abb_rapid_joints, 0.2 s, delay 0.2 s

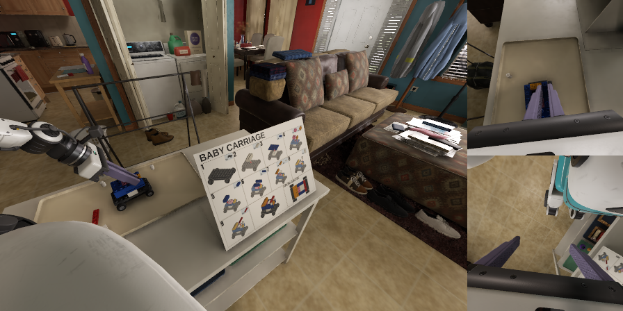R joints 114 52 -70 136 -51 104 -88, 242 -185 285, 0 0 -100, 0 100 0, 128. L joints 37 127 -80 108 -30 31 -69, 279 577 97, 48 -13 -87, -27 -96 0, 14. Torso joints 327. Base. Head 35 38. Camera 140 49 529, 65 45 -61, 57 -82 0
T_ROB_R: MoveAbsJ [113.6,52.0,-70.4,136.4,-51.3,103.7,-88.2], vmax, fine, tool0;
T_ROB_R: g_MoveTo 128.0;
T_ROB_L: MoveAbsJ [37.1,126.8,-80.0,108.4,-30.1,31.3,-69.0], vmax, fine, tool0;
T_ROB_L: g_MoveTo 14.2;
Set_torso [327.1];
Set_base [0.0,0.0,0.0];
Set_head [35.0,38.0];

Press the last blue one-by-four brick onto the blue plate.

T_ROB_R: MoveAbsJ [113.7,51.7,-70.4,136.2,-51.3,103.7,-88.0], vmax, fine, tool0;
T_ROB_L: MoveAbsJ [40.1,125.8,-83.5,107.9,-29.3,30.6,-71.6], vmax, fine, tool0;
T_ROB_L: g_MoveTo 0.2;
Set_base [-0.2,0.0,0.0];
